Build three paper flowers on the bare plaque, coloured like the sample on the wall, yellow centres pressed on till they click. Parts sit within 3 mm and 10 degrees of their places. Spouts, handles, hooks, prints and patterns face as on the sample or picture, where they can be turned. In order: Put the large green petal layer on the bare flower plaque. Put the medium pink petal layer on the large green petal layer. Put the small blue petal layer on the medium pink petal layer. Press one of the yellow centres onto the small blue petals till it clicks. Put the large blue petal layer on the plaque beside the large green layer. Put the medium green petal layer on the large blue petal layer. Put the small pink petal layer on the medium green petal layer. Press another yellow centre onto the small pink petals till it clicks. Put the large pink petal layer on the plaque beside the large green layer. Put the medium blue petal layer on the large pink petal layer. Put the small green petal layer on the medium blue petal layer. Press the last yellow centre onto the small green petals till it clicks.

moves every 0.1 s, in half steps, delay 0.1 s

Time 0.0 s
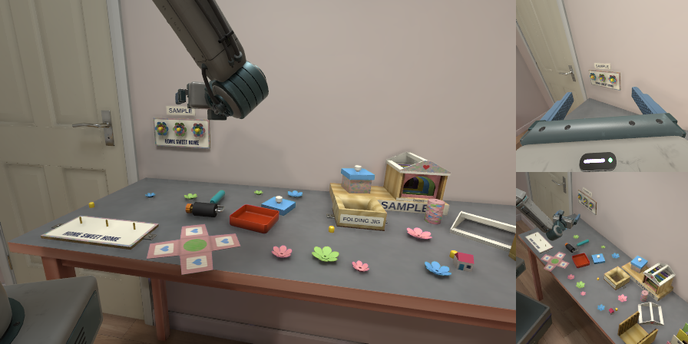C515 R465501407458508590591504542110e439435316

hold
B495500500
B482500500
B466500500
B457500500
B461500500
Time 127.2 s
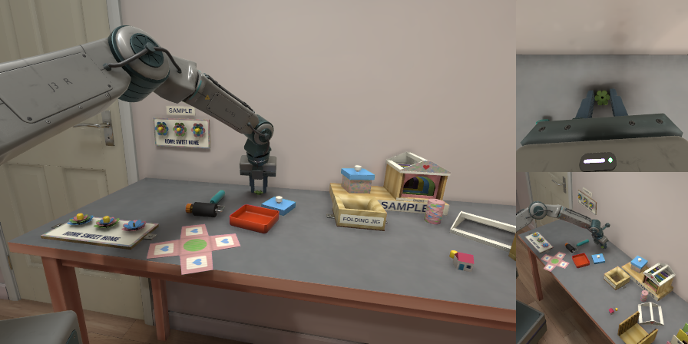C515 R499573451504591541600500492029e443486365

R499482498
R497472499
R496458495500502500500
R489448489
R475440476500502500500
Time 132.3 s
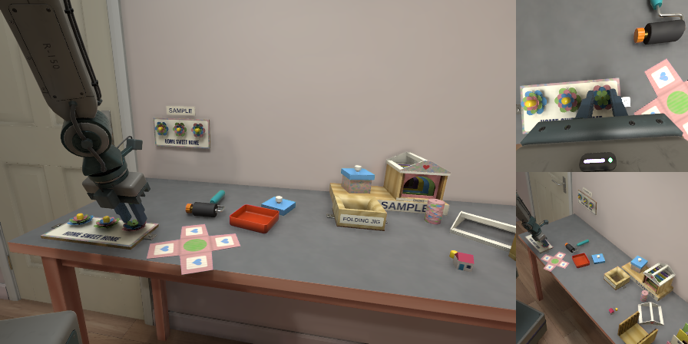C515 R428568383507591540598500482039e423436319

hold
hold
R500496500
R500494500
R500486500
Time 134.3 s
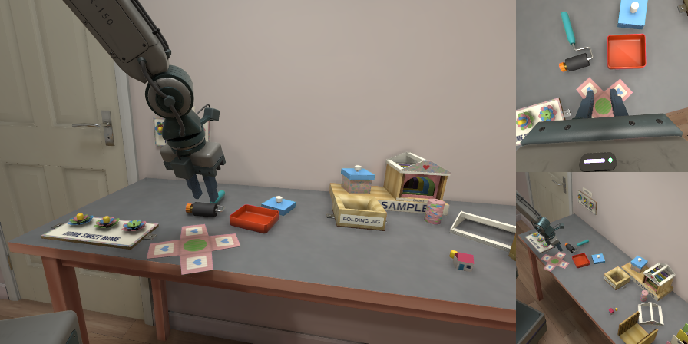C515 R476551378516591538592500461030e419435315

R616500488503510497500
R617500485504510498500
R617500485504508498500
R617498485504506498500
R616498486501504497500
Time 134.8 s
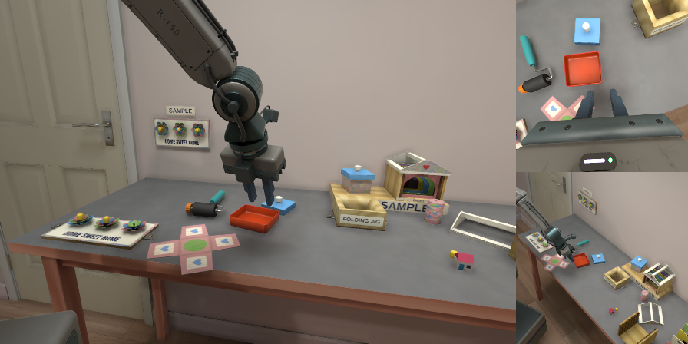C515 R506551374519590539589500454030e433441325

R616498486501504497500
R616500486
R616500486502502499500
R616500486
R616498486
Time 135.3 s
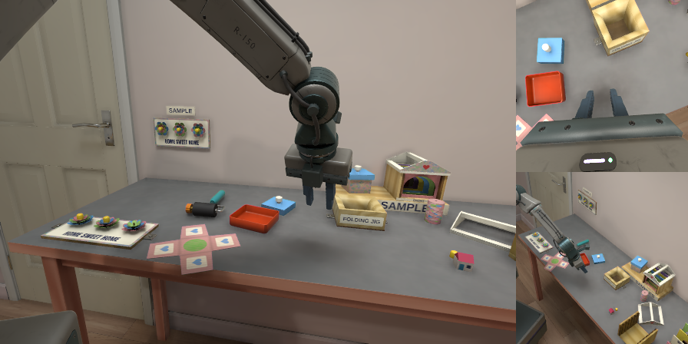C515 R536551371521590539588500453030e450452333

R616498486
R616500486500498500500
R614500487
R616500486499498498500
R616502486501496497500
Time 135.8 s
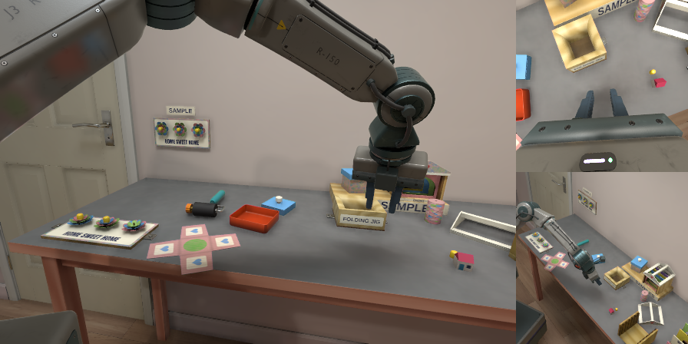C515 R566551367520590539589501454030e472468334

R616510486503496497500
R613520485503496497500
R606530488503494497500
R588540491506496498500
R566548492506498498500
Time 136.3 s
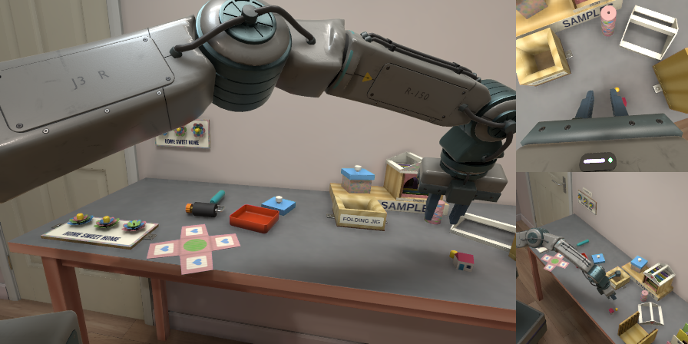C515 R593558364519589541591500458030e496494324

R538546497
R520542500501498497500
R507528501
R503520501
R500510500
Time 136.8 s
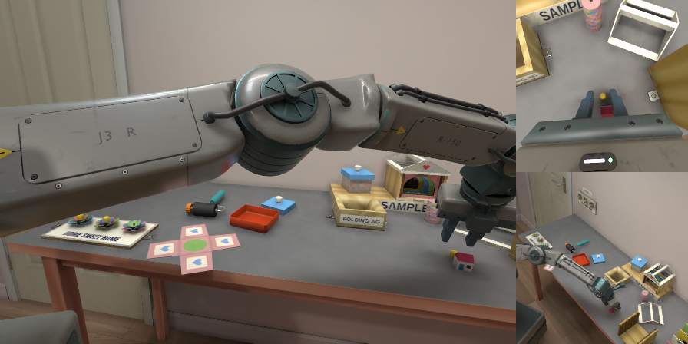C515 R598567363519588543591500459030e501506319

R500506500
hold
hold
R503506501
R503512501
R503518501
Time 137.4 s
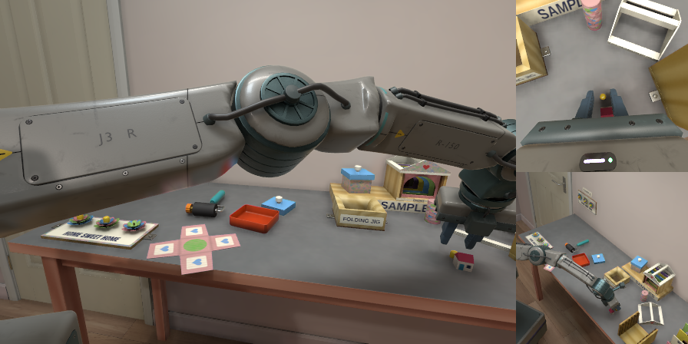C515 R599568363520588543591500459030e502508319

R500518500
R500516500
R500514500
R500508500
R499506498
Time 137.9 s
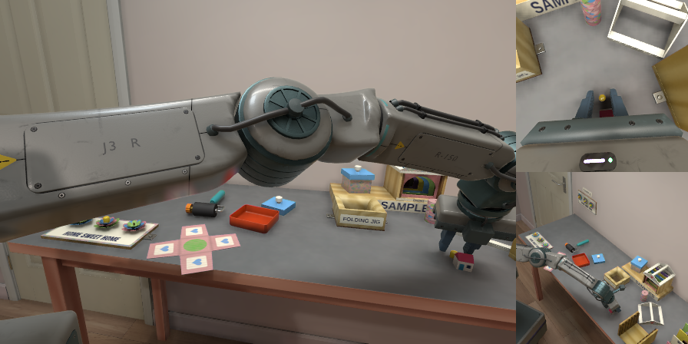C515 R599573363520588543591500459030e502510319

hold
hold
hold
R500500500500500500470
hold
R500500500
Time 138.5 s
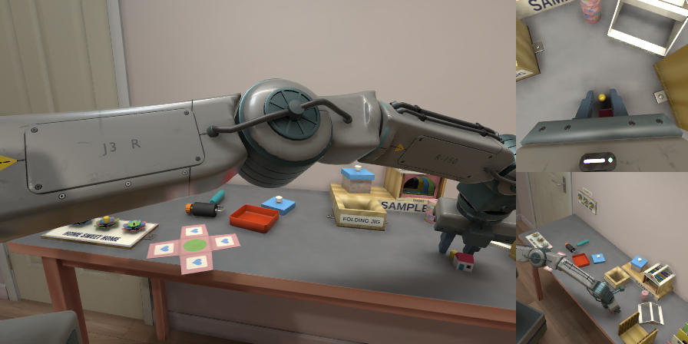C515 R599573363520588543591500459013e502510319

hold
hold
R500498500
R500494500
R500490500
R500484500
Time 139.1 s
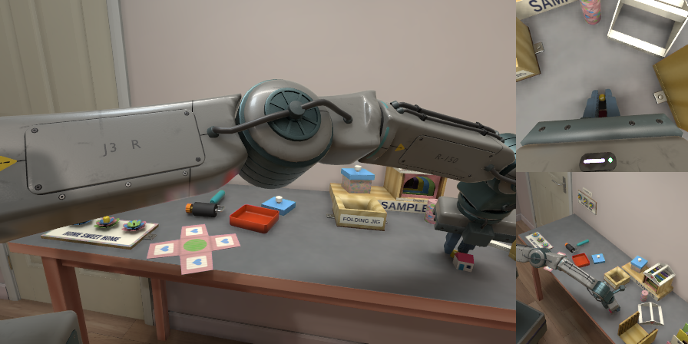C515 R599572363520588543591500459013e502509319

R500478500
R496466500
R489452500
R474440505
R455438506498498501500e456416540
